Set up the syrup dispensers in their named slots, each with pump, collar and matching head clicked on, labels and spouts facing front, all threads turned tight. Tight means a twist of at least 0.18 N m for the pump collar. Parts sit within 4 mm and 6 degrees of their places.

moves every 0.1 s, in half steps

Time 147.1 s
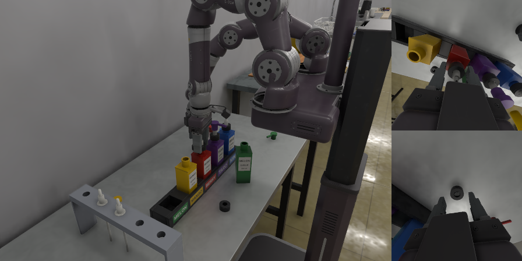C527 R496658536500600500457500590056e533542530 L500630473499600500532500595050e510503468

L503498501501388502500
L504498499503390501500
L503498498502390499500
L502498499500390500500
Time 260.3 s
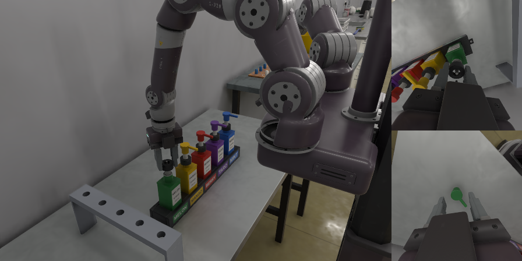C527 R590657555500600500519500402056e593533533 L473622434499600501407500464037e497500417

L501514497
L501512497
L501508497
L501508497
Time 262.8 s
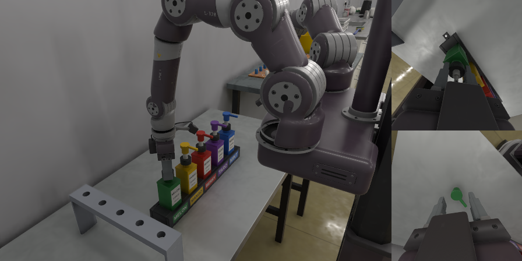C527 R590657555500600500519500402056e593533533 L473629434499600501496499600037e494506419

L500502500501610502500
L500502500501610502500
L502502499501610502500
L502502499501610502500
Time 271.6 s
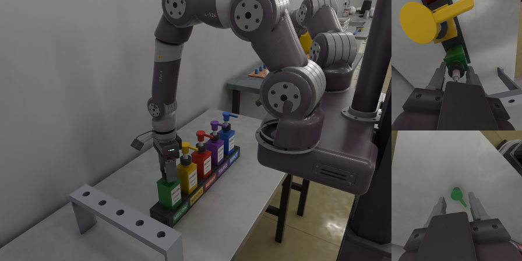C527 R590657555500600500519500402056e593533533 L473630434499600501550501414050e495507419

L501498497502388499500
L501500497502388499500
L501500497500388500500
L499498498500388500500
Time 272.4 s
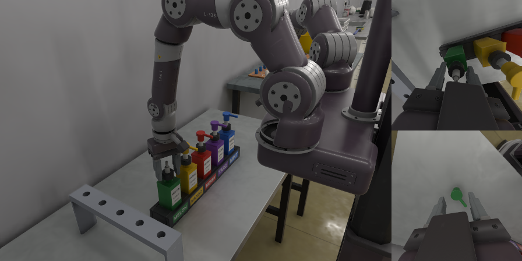C527 R590657555500600500519500402056e593533533 L473630434499600501583501556050e495507420

R499512498 L499498498502390499500
R499526498 L499498496502388499500
R499536498 L499500496502386499500
R501538497 L501500497502388499500
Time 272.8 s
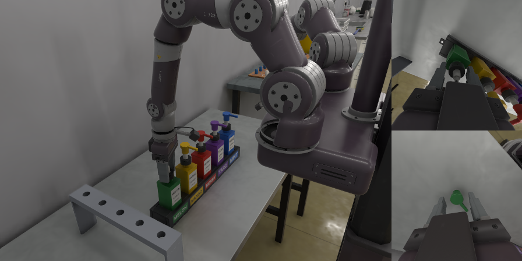C527 R590663555500600500519500402056e593538534 L473630434499600501515499599050e494507419

R502530499 L501498497500388500500
R502520499 L501498497500388500500
R501510497 L502498496502390499500
L502500496502396499500
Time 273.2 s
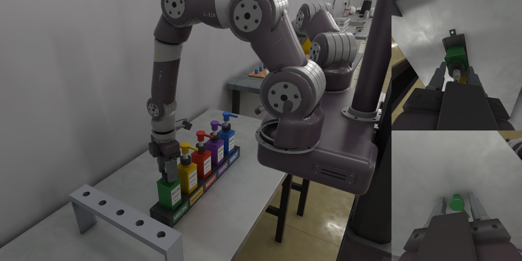C527 R590667555500600500519500402056e593543535 L473630434499600501439499579050e494507419

R499500498 L501500497500432500500
hold
hold
R501496497501500502460 L501498497500500500460
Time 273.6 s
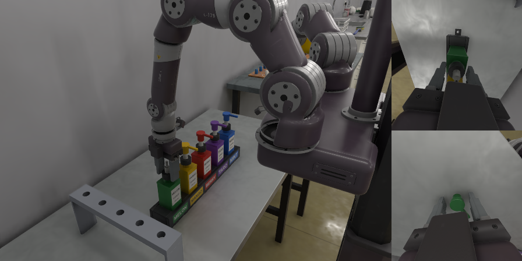C527 R590667555500600500519500402056e593544535 L473630434499600501424499565050e494507420

R501496497501500502460 L501498497500500500460
R501498497502500499460 L501498497500500500460
R502498499502498499490 L501498497500502500490
R501498497500500500490 L501498497500508500490
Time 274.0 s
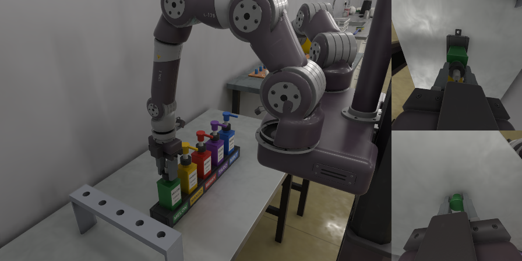C527 R590667555500600501520501402030e593544535 L473630434499600500425499566037e494507420

R501498497500500500490 L501498497501546502490
L501498497501588502500
L499500498500608500500
L499500498500610500500
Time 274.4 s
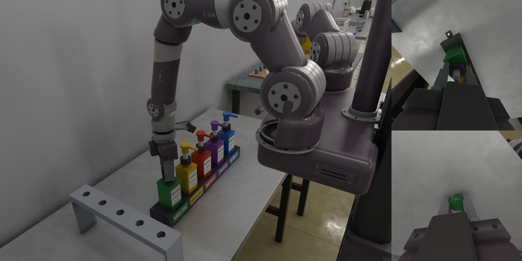C527 R590667555500600501520501402030e593544535 L473630434499600501467499595037e494507419

L500498500500612500500
L502498499500614500500
L502500499500612500500
R502498499 L502500499501612502500
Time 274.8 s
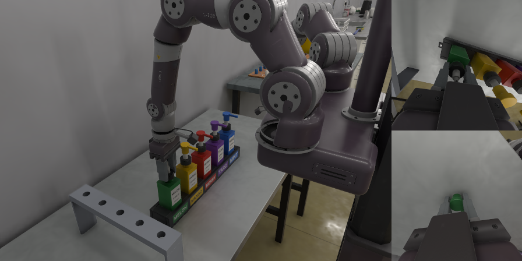C527 R590667555500600501520501402030e593544535 L473630434499600501556500583037e494507420

L502498499501612502500
L501498497500612500500
L501498497500612500500
L501498497500612500500
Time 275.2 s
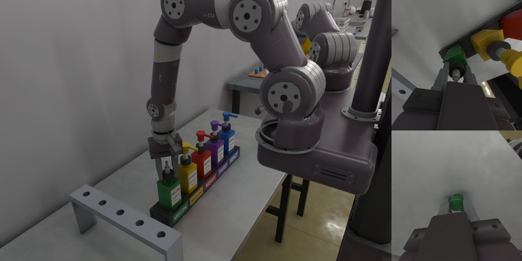C527 R590667555500600501520501402030e593544535 L473631434499600501597500525037e494507419

L502498499499612503500
L502498499499614503500
L501498497501612502500
L501498497500612500500
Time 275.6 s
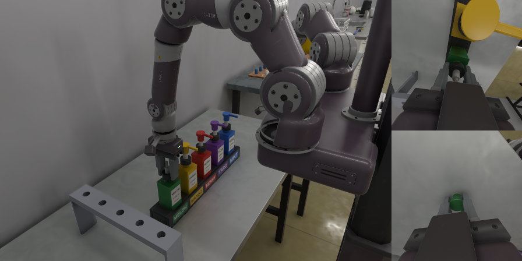C527 R590667555500600501520501402030e593544535 L473631434499600501579501439037e494507420

L501500497500614500500
L501500497501616502500
L501500497501616502500
L501498497501610502500
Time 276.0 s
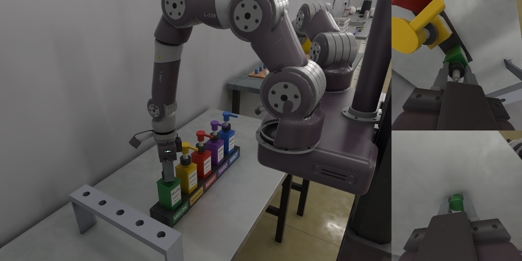C527 R590667555500600501520501402030e593544535 L474631434499600501510501401038e494508420

L499498498501578502500
L499498498500540500500
L501498497500516500500
hold
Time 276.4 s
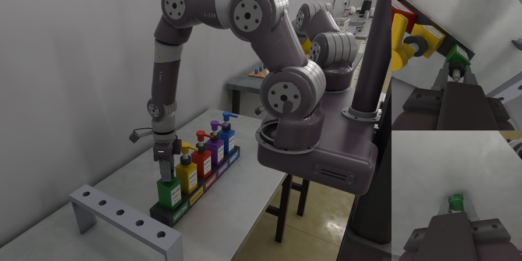C527 R590667555500600501520501402030e593544535 L473631434499600501484501401037e494508419

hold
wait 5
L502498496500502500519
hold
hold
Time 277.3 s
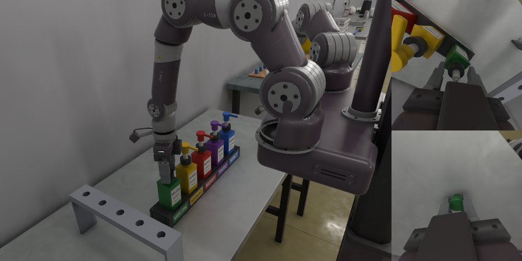C527 R590667555500600501520501402030e593544535 L474631434499600501483501401056e495507419

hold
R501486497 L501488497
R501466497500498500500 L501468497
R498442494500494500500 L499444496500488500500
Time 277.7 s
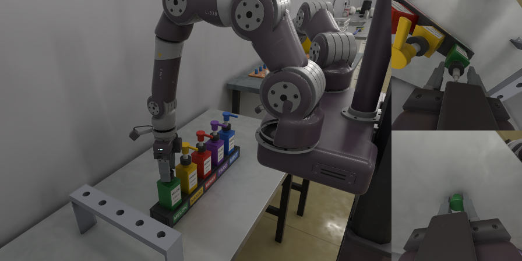C527 R590664555500600501520501402030e593541534 L474628434499600501483501401056e496505419

R496422483500488500500 L500422493500464500500
R492412474498484501500 L500418486500444500500
R487416463498482501500 L501430473500432500500
R479424452497480499500 L501444463500428500500
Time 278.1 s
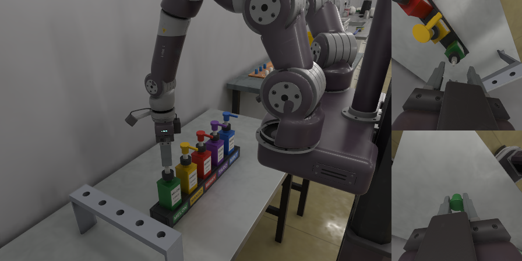C527 R589648551499600501530501405030e592524530 L473612431498600501519501402056e502493412

R474432440499480498500 L501460453501426497500
R469440427499476498500 L501474446501426497500
R464448416498474501500 L500486444500426500500
R458456407498472501500e463450446 L502494443498426501500
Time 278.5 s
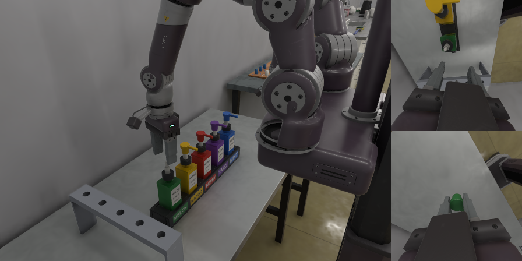C527 R582635536500600501546501411030e586510521 L473606421499600501567502426056e505487405

R456464404497470499500e464462430 L503498444499428498500e498496487
R453468404497468499500e464470416 L504498446499428498500e496494473
R453468404500468500500 L501498446500428500500e501496470
R450468403500466500500e471472408 L501498446500426500500e500498483
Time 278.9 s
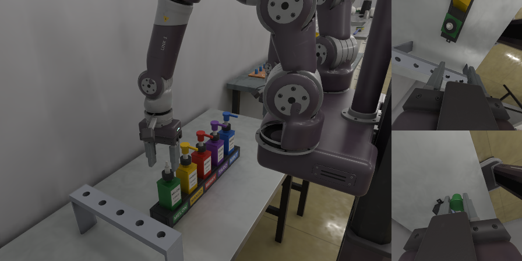C527 R572628516500600501565501424030e578502505 L474606409499600501596501471056e505486399

R447470405497466499500e469474409 L503500444499426498500
R444470408497464499500e464474420 L505500443499428498500
R442470409498464501500e477484463 L502498443500428500500e504500468
R437470412498464501500e462472431 L502498440498428501500
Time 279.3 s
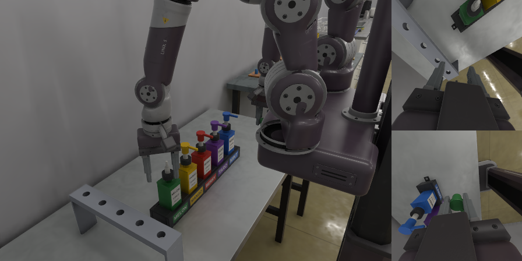C527 R562622500500600501580501440030e570496489 L474606399500600501598500518056e504485392

R435468413499464498500e479478417 L503500437498428501500
R430464420500464500500e484476421 L503498434500432500500e500498478
R429468418498464501500e471478440 L505498436499440498500e506502467
R426470420497462499500 L504498449499456498500e505502472
